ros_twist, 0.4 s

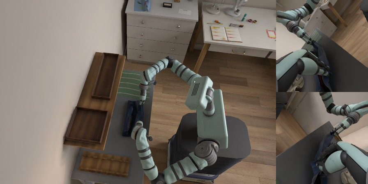R 537 -118 864, 11 3 -99, 1 100 3, 0, tips 13 35 102, 18 47 104, 3 47 104. L 537 91 870, 11 -2 -99, -2 100 -2, 0, tips 12 -34 106, 22 -39 105, 3 -42 106. Base. Camera 523 629 2111, 3 -55 -83, -99 -12 4

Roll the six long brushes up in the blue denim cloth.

right_twist: {linear: {x: 0.024, y: -0.002, z: 0.024}, angular: {x: 0.03, y: -0.05, z: -0.02}}
right_gripper: {position: 0.000}
right_thumb: {thumb_x: 0.001, thumb_y: 0.004, thumb_z: 0.001}
right_index: {index_x: 0.001, index_y: -0.005, index_z: 0.000}
right_middle: {middle_x: 0.000, middle_y: -0.003, middle_z: 0.000}
left_twist: {linear: {x: 0.027, y: -0.001, z: 0.027}, angular: {x: -0.02, y: -0.07, z: 0.01}}
left_gripper: {position: 0.000}
left_thumb: {thumb_x: 0.000, thumb_y: 0.000, thumb_z: 0.000}
left_index: {index_x: 0.000, index_y: 0.000, index_z: 0.000}
left_middle: {middle_x: 0.000, middle_y: 0.000, middle_z: 0.000}
cmd_vel: {linear: {x: 0.000, y: 0.000}, angular: {z: 0.000}}
